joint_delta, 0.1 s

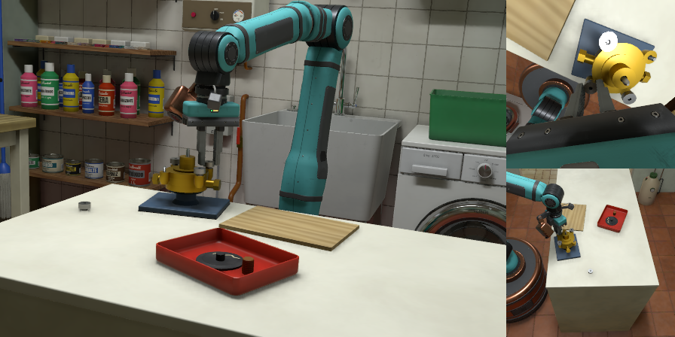R joints -1 -17 119 0 77 128, 480 10 101, -1 0 -100, 81 -59 0, 22. Camera 1495 763 351, -83 -52 -21, -54 84 6

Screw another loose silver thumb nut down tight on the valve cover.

R500500500500501504513
